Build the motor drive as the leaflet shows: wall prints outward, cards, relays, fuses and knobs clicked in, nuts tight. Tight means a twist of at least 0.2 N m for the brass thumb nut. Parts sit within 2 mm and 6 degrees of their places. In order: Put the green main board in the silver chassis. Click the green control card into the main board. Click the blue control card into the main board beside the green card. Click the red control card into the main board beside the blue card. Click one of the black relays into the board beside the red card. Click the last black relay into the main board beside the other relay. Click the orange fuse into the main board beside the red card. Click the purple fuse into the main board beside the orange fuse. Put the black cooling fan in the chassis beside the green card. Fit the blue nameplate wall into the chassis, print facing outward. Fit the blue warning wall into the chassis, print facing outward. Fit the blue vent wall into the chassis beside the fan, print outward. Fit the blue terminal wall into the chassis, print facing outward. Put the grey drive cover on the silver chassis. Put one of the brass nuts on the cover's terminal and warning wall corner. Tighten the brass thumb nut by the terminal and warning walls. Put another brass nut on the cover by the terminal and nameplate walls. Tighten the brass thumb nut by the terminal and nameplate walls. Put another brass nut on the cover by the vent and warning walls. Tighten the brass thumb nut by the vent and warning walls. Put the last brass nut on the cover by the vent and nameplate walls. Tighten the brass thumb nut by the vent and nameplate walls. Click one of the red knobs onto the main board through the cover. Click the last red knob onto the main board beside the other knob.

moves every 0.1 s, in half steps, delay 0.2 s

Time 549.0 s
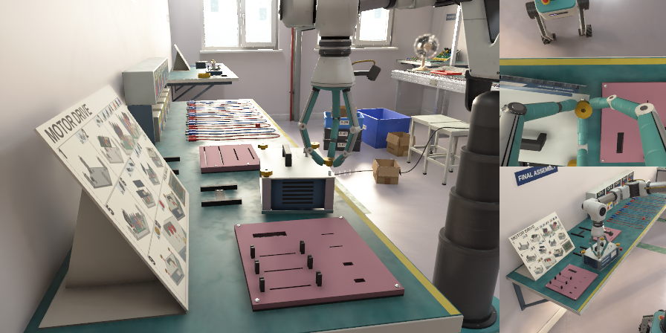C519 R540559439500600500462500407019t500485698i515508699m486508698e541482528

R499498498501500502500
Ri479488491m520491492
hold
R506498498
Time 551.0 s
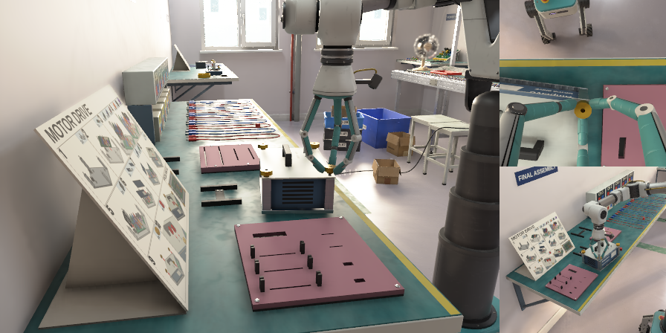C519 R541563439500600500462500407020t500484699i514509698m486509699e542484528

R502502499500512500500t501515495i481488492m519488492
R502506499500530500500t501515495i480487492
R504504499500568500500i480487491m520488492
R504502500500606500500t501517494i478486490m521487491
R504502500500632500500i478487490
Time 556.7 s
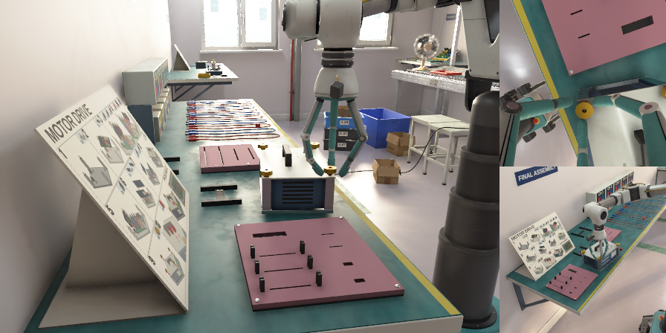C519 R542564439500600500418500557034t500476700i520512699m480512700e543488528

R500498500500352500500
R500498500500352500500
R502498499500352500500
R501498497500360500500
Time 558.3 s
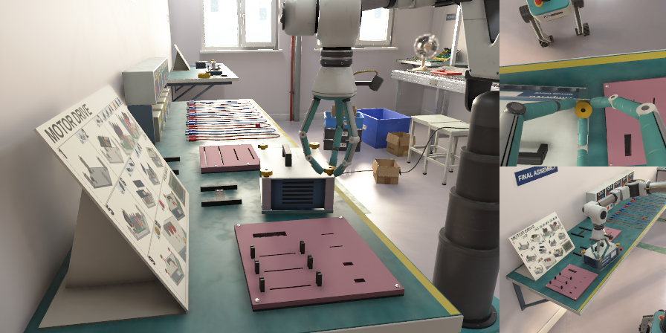C519 R541564439500600500451500413024t500482700i517510699m484509700e542482528

R504498499500642500500t500512496i483492494
R504498499500644500500t500512496m515490494
R504498499500644500500
R503496497500646500500
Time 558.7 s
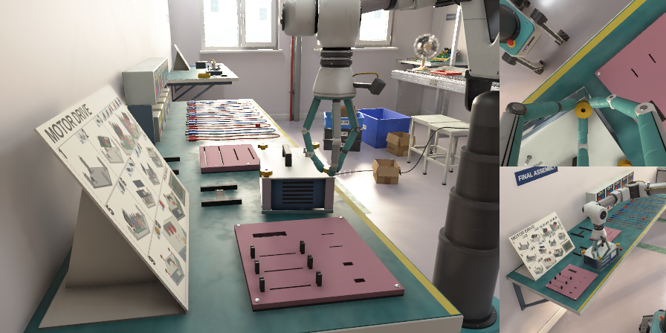C519 R541564439500600500407500464019t500484699i515507699m487508699e542485528

R504498499499646503500
R504498499501646502500
R504498499500644500500e506526500
R501498497500644500500
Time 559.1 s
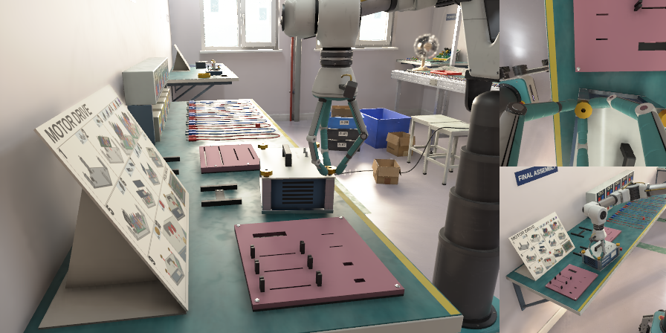C519 R542564439500600500412500548019t500484698i515508699m486507699e543488528

R501498497500644500500
R502496499501646502500
R502498499501646502500
R502498499501646502500
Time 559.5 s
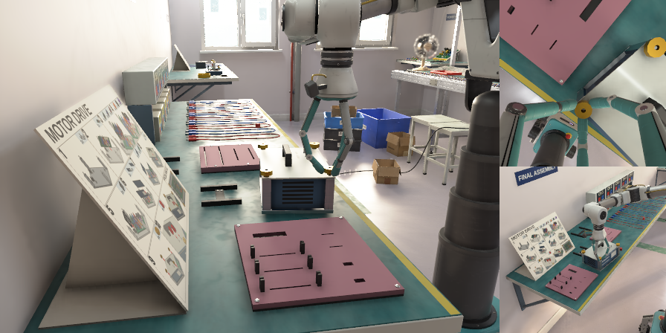C519 R542564439500600500480500598019t500484698i515508699m486507699e544491528

R502498499500644500500
R502498499498644501500
R502498499498646501500t500511497i483493494e510530498
R502496499500646500500
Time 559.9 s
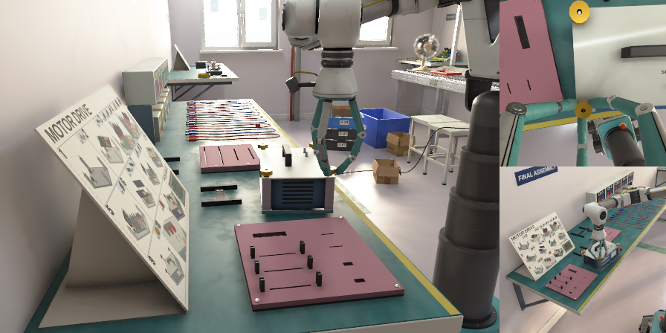C519 R541564439500600500562500579019t500484698i515508699m486507699e545495527

R502498499500646500500
R502498499500644500500m516492494
R502498499500644500500
R502498499500644500500
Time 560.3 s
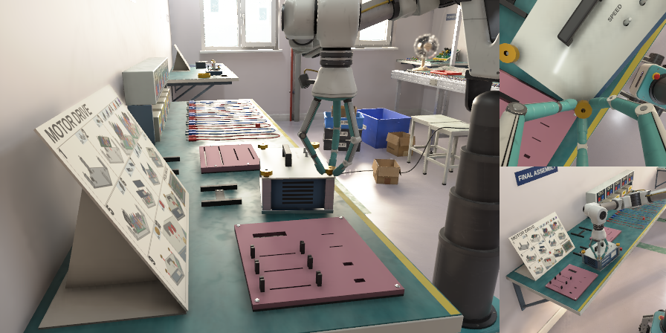C519 R541564439500600500600500504019t500484698i515508699m486507699e546500527

R502498499500646500500e516536492
R504496499500646500500
R504498499500638500500
R504498499500596500500
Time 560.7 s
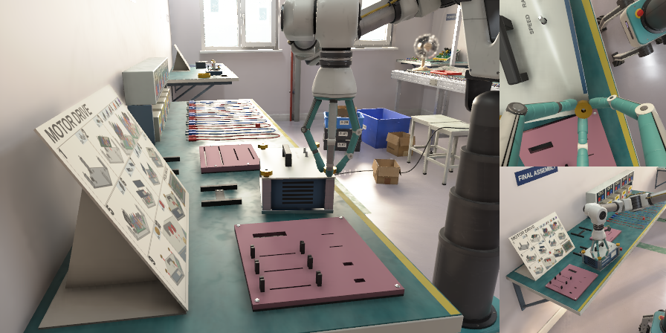C519 R541564439500600500568500427019t500485698i515509699m487508699e548505527

R504498499500550500500
Rt500513496i481491493m518490493
Rt500511497i483493494m516491494
hold
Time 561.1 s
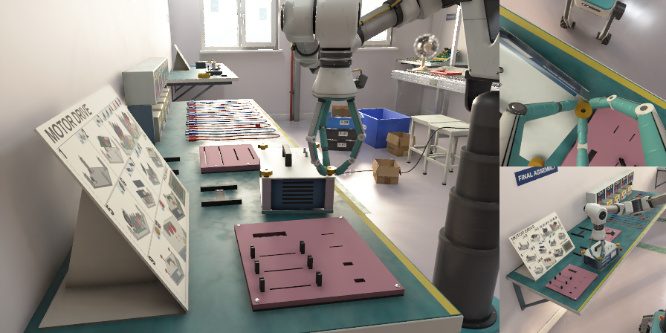C519 R541564439500600500512500401019t500484699i515508699m486507699e551510526

Rt500508498i487494496m512493496
R503496497500498500500t500503499i496498499m504498499
R503496497501488502500t500499500i501500500m500501500
R503496497501446502500i501501500m499501500
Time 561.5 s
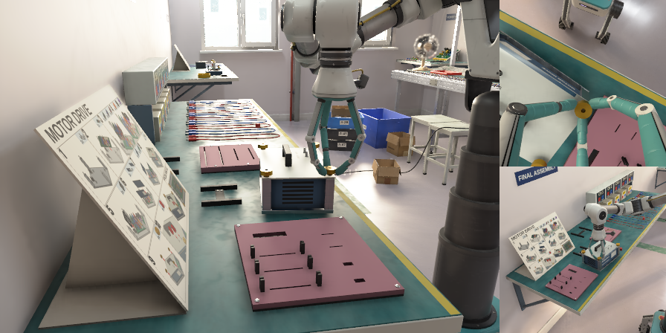C519 R541564439500600500510500400019t500484699i515508699m486507699e551510526

R503498497500400500500t500499500i502501500m499501500
R501498497502368499500t500498500i502501500m499502500
R501498497502358499500t500497500i503502500m497502500
R501498497500354500500i502501500
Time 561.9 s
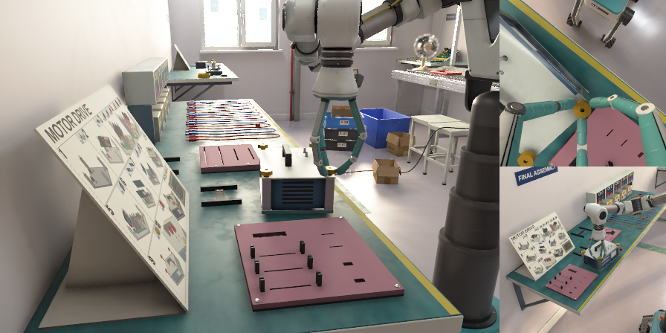C519 R541564439500600500536500407024t500482699i516509699m484508700e550507526

R504498499500352500500m497502500
R504498500500352500500t500498500i501501500
R504498500500352500500
R504498499500352500500i501501500
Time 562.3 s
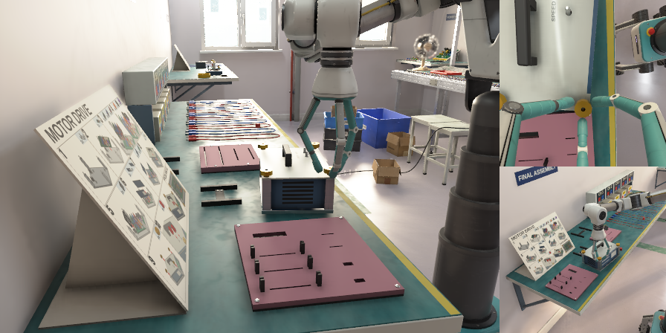C519 R541564438500600500594500467030t500479699i519511699m481510700e547501527

R502498499500352500500
R503498501500352500500e492480503
R503498501500352500500
R504498500500352500500
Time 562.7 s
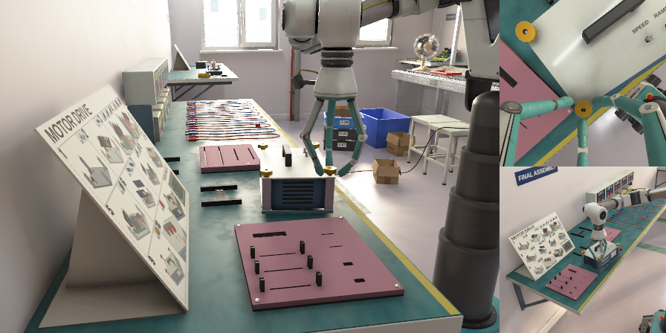C519 R541564439500600500585500552033t500477699i520512699m480511700e545496527

R504498499500352500500
R504498499500352500500
R502498499500352500500
R502498499500352500500
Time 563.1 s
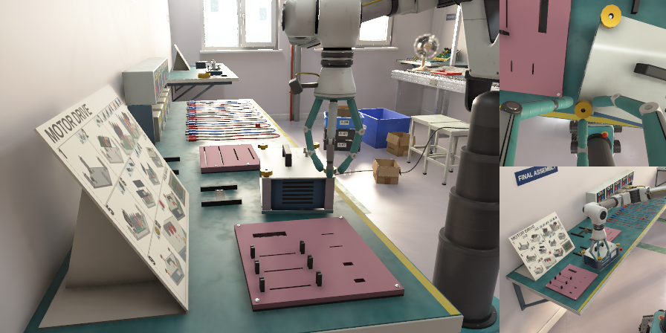C519 R542564439500600500514500599033t500477699i520512699m480511700e544492528

R500496500500352500500
R502498499500352500500
R502498499500352500500
R502498499501352502500
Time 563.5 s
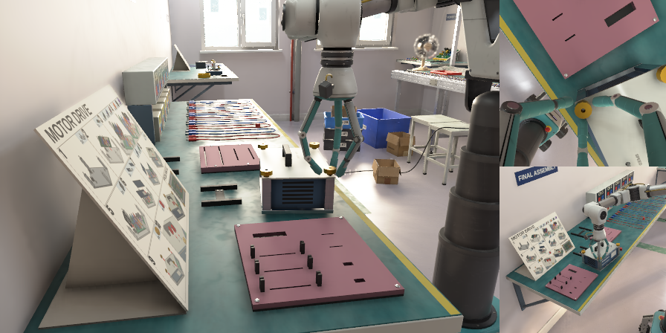C519 R541564439500600500432500573033t500477699i520512699m480511700e543489528

R502498499500352500500
R502498499500352500500
R500498500502352499500
R501498497502352499500
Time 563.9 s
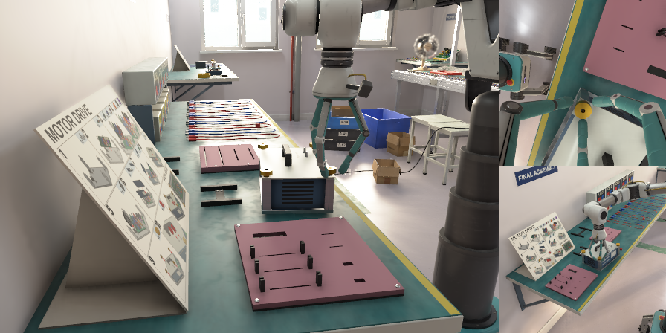C519 R541564439500600500400500494033t500477699i520512699m480511700e542485528

R501498497500360500500
R501498497500402500500
R502498499500448500500
hold
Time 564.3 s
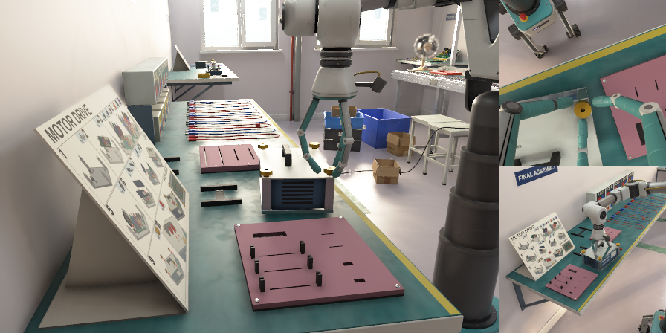C519 R541564439500600500441500419033t500477699i520512699m480511700e542483527

hold
hold
R504498499500504500500t500502500i499499500m503499500
R504498499501508502500t500504500i497498500m505497500
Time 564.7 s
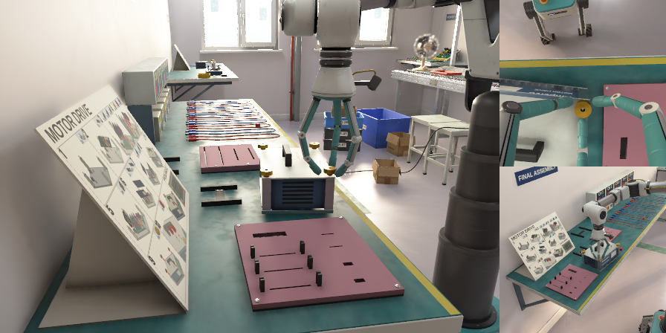C519 R541564439500600500461500408033t500477699i520512699m480511700e541482527

R504500499501518502500
R504498499500534500500t500504501i497498501m504498500
R504498499500570500500t500504501i497498501m502499500e503516503
R502498499500606500500t500502499i497498499m504497498
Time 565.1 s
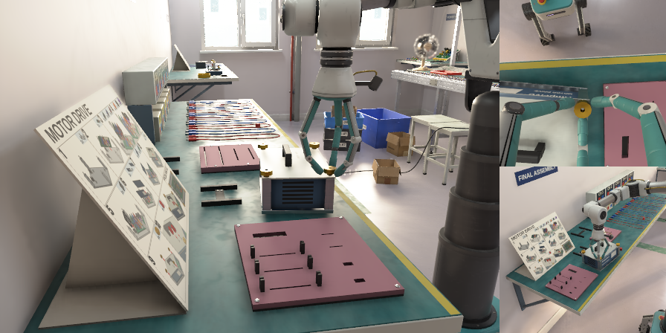C519 R541564439500600500457500410026t500481699i518510699m484509700e541482527

R502500499500632500500t500507497i491495496m511493496
R504498499498642501500i491495496m511493496
R504498499498644501500t500509497i488495496m512493496
R504498499500644500500t500513495i483492494m517490493
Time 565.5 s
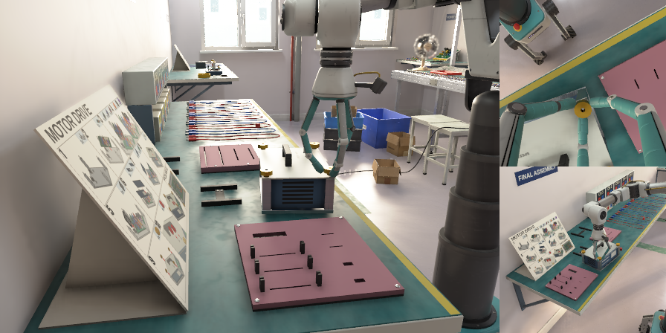C519 R541564439500600501417500445021t500482699i516508699m486508699e542484527

R504498499500646500500t500515494i480490492m520488491
R503498497500646500500t500511496i485493494m515491494
R503496497501646502500t500510497
R503496497501644502500m516492494
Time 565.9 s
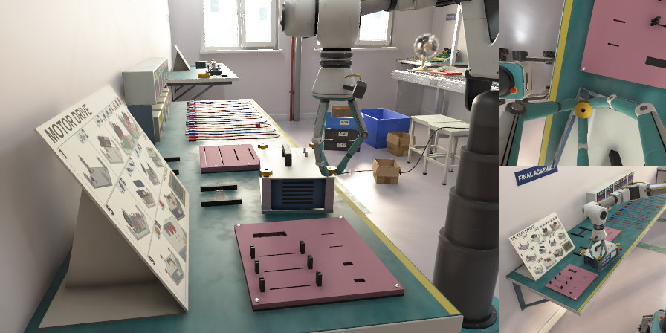C519 R541564439500600500404500527019t500484698i515508699m487507699e542487528

R503496497500644500500t500512496i483491493m518491493
R503496497498646501500t500510497i485492495m516492494e506526504
R502496499498646501500t500511497i484491494m517491494
R502496499501646502500t500513496i481490493m519489492
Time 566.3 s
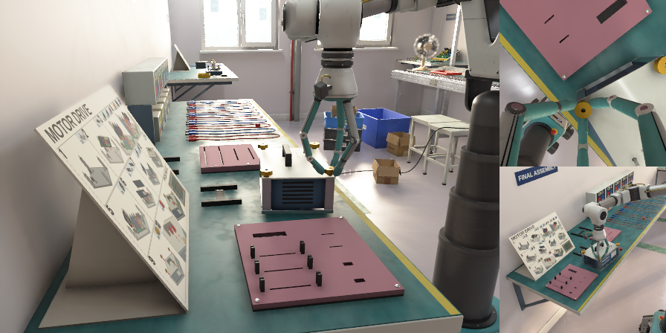C519 R542564439500600501459499591019t500484698i515508699m487508699e543490527

R501498497501644502500t500511497i483492494m516491494
R501498497500646500500t500510497i484493494m515491494
R502498499500646500500
R502498499500646500500
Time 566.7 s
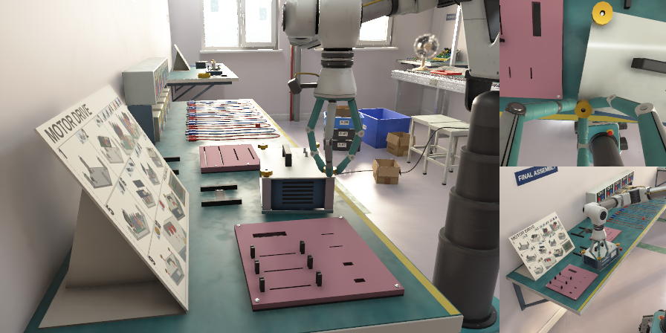C519 R542564439500600500543500590019t500484698i515508699m487508699e544494527

R502496499500644500500
R502496499501644502500m516492494e512532498
R502496499501644502500
R502498499500646500500
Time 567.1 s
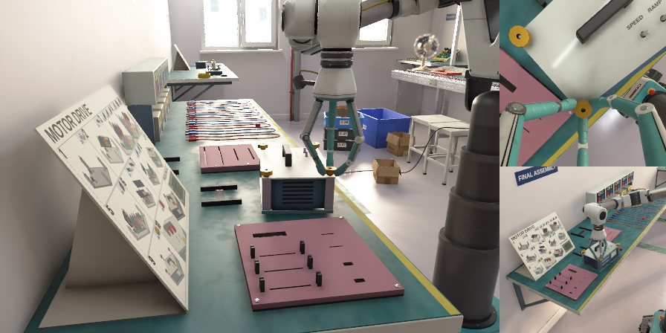C519 R541564439500600500597500526019t500484698i515508699m487508699e546498527

R502498499500646500500
R502498499500646500500
R504496499500644500500
R504498499501636502500
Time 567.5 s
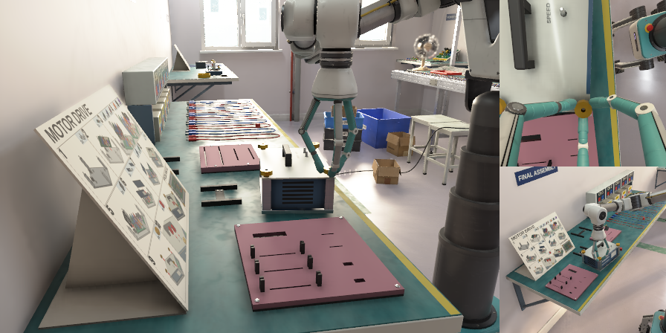C519 R541564439500600500582500443019t500484698i515508699m487508699e548504527

R504496499501596502500
R504496499500552500500t500512496i482492493m518490493
R504496499500518500500t500514495i480491492m520489491
Rt500516494i477489491m523488490
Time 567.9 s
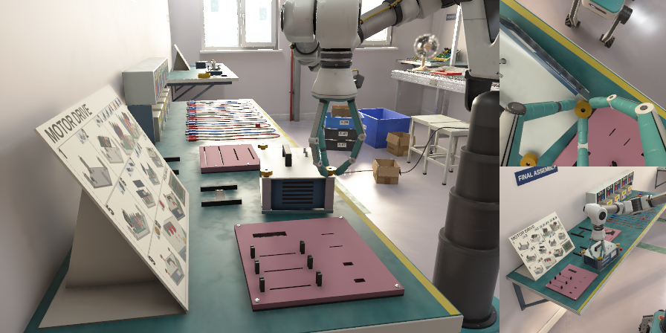C519 R541564439500600500518500402019t500484698i515508699m487508699e550508526

hold
Rt500512496i483492493m517491493
R504496499500496500500t500504499i494497498m506497498
R506496498500486500500t500499500i501500500m499500500
R506496498500446500500t500499500i501501500m499501500
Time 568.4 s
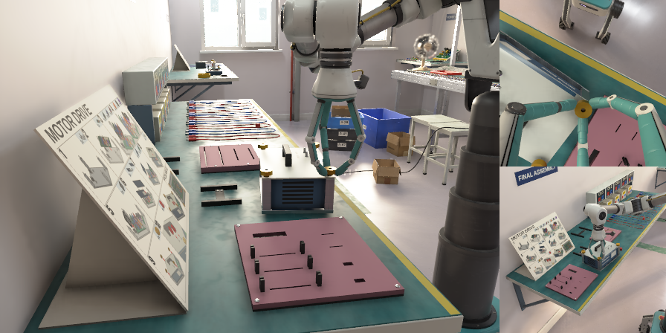C519 R541564439500600500510500400019t500484698i515508699m487508699e551509526

R503496497500400500500t500498500i502501500m499501500
R503496497500368500500t500498500i503501500m500502500
R504498499500356500500t500497500i503502500m499502500
R504498499501354502500t500497500i502501500
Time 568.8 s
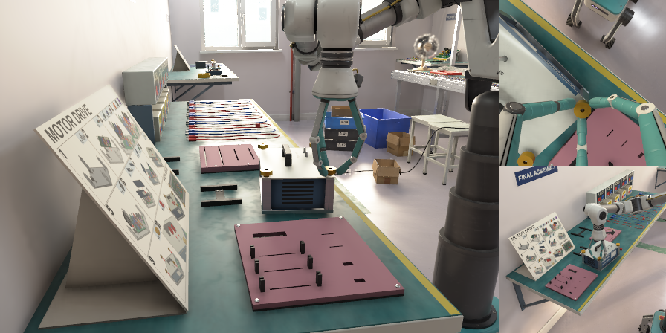C519 R541564439500600500536500407024t500481699i516509699m484508699e549507526

R502500499501352502500t500499500e489476506
R502498499500352500500t500499500i501501500m497502500
R502498499502352499500m497502500
R502498499500352500500t500499501i501501501m497501500
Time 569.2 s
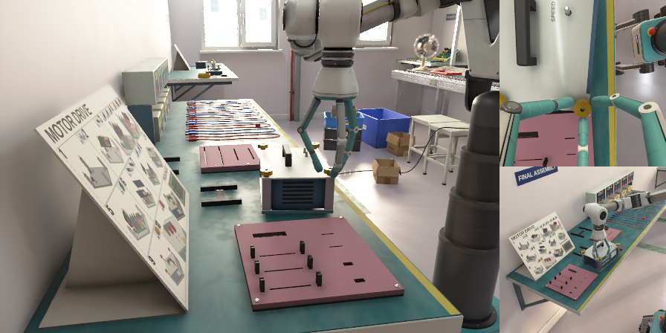C519 R541564439499600500594501467029t500478699i519510699m483510699e547501527

R504498499500352500500t500499501
R503498501500352500500m499500500
R504498500500352500500t500499500
R503498501501352502500
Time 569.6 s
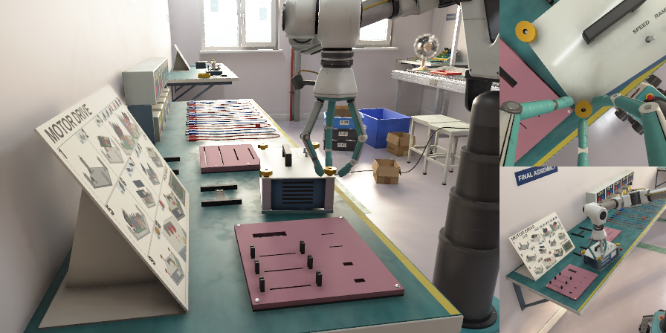C519 R541564439500600500585500552033t500477699i520511700m480512699e545497527

R504498499501352502500
R502498499500352500500
R502498499502352499500
R502498499502352499500
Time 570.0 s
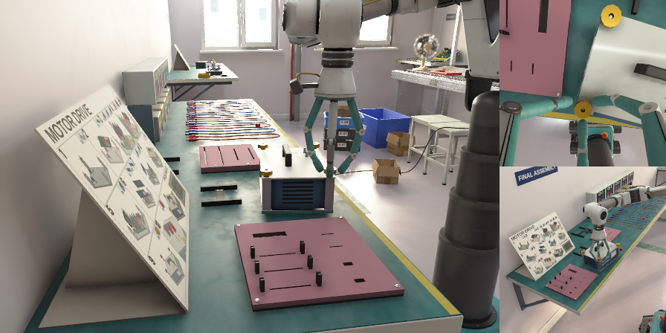C519 R542564439499600500513500599034t500476699i520511700m480512699e544492528

R502498499500352500500
R502498499500352500500
R502498499500352500500
R502498499500352500500
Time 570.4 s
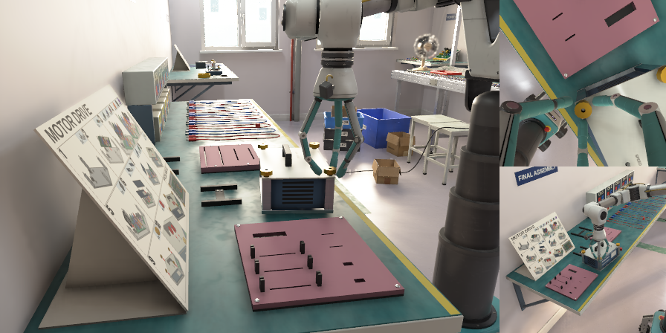C519 R542564439500600500432500573034t500476699i520511700m480512699e543488528

R501498497500352500500e498492501
R501496497500352500500
R501498497501352502500
R502498499501352502500
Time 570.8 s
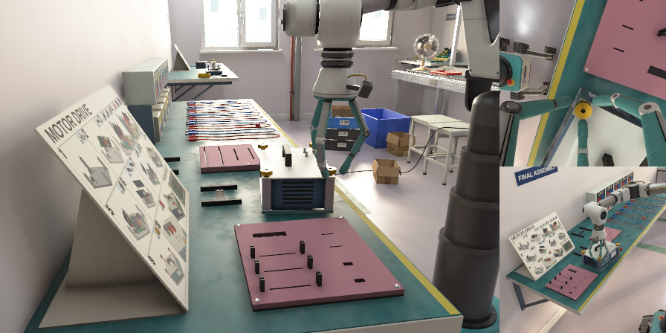C519 R541564439500600500400500493034t500476699i520511700m480512699e542485528

R504498499503360501500
R502498499502400499500
hold
R501498497500482500500
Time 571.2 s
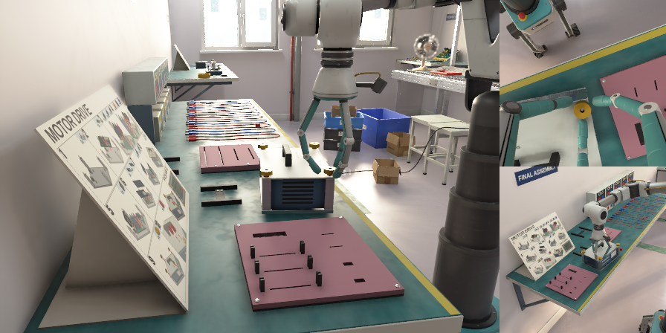C519 R541564439499600500441499419034t500476699i520511700m480512699e542483528

hold
R504498499
Rt500503500i497498500m502499500
R504500499500504500500t500505500i495497500m504498500
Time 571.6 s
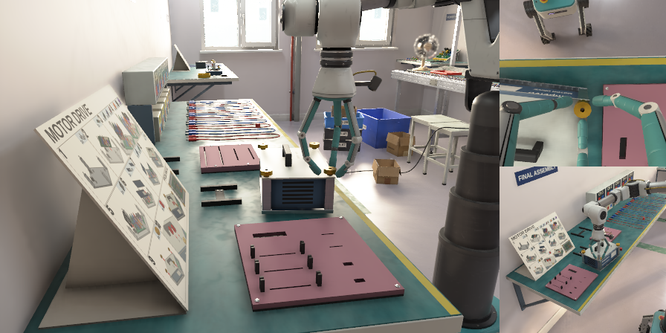C519 R541564439500600500461500408034t500476699i520511700m480512699e542482527

R502500499500508500500t500505500
R502498499500518500500t500505500i496498500m504498500
R502498499500534500500t500502499i497499499
R502498499500570500500t500508498i489494496m510494497
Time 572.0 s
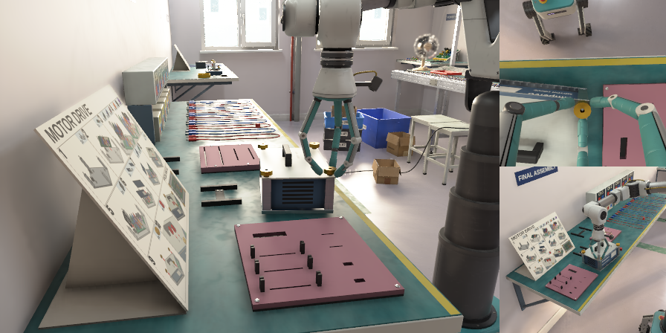C519 R541564439500600500460500408026t500481699i516509700m483510699e542482527

R502498499500606500500t500514495i482490492m517490493
R502498499500632500500t500516494i478488491m520487491
R504498499500642500500t500516494
R504496499500644500500i478488491
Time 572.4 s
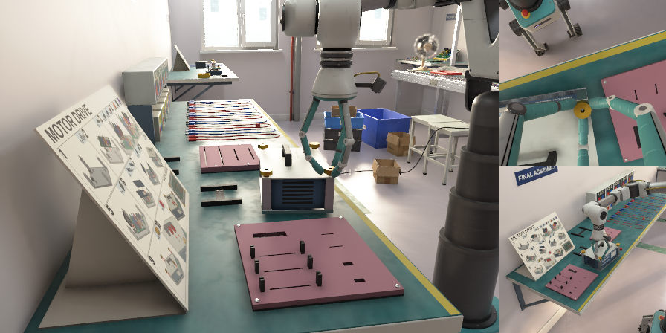C519 R541564439500600500430500428020t500483699i514508699m486509699e542483528

R504496499500644500500t500516495m519487492
R504496499500646500500i478487491m519486492e505522502
R504496499500646500500t500517494m519485491
R504496499500646500500i478486490m520485491
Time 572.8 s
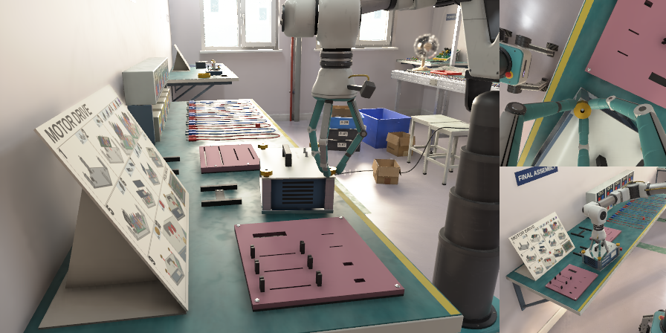C519 R541564439500600500400500505019t500484698i513508699m487509699e542485528

R504496499500644500500
R506496498501644502500
R506496498501646502500
R506496498498646501500
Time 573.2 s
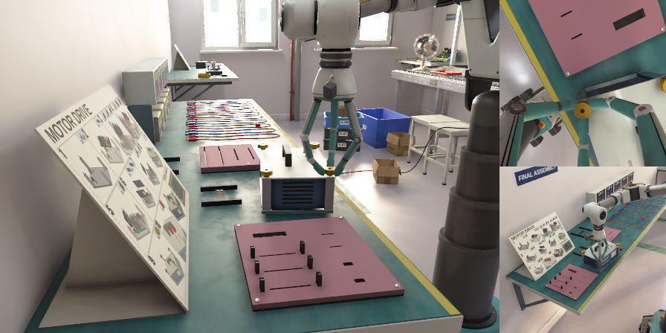C519 R541564439500600500440500580019t500484698i513508699m487509699e543489528

R504496499498646501500i477486490m520484491
R503496497500644500500
R503496497500644500500e509528495
R503496497500646500500
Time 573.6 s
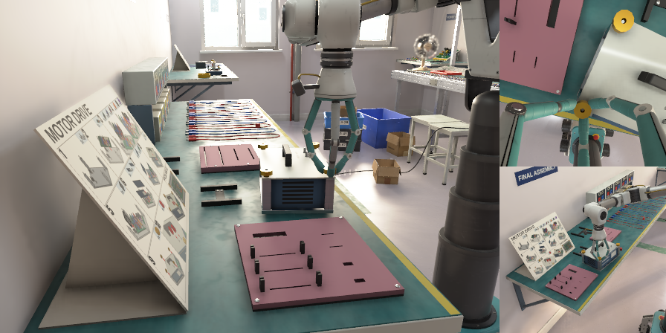C519 R541564439500600500522500598019t500484698i513508699m487509699e544492528

R503498497500646500500
R503496497500646500500
R503496497500646500500m519483491
R501496497501646502500
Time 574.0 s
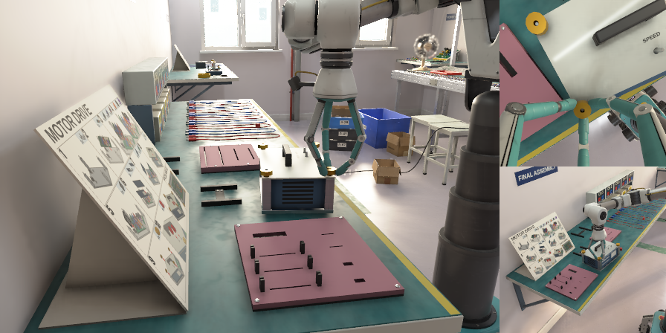C519 R541564439500600500589500546019t500484698i513508699m487509699e545497528

R501498497501644502500
R501498497500644500500
R501496497500644500500e516536496
R502496499500646500500i477486490m521487491
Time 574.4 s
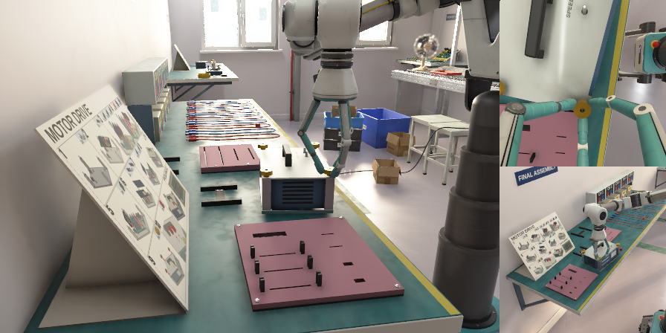C519 R541564439500600500593500462019t500483698i514507699m486507699e547501527

R502496499500638500500
R502496499500598500500
hold
R502496499501518502500
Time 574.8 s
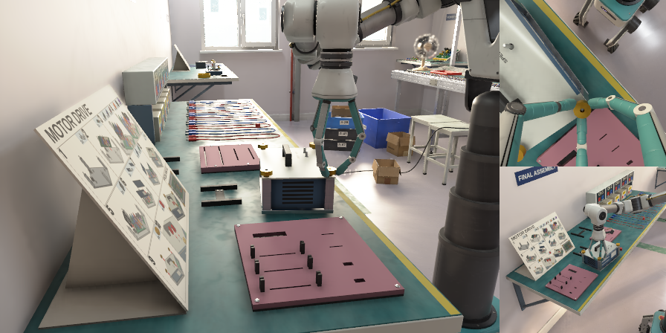C519 R541564439500600500532500405019t500483698i514507699m486507699e550507526

R504496499501504502500
Rm521488491
hold
hold
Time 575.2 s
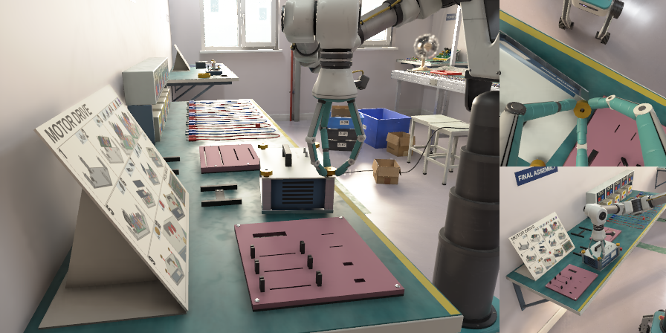C519 R541564439500600500510500401019t500483698i514507699m486507699e551509526

hold
hold
hold
hold
R502494499500498500500t500509498i489493496m510493496
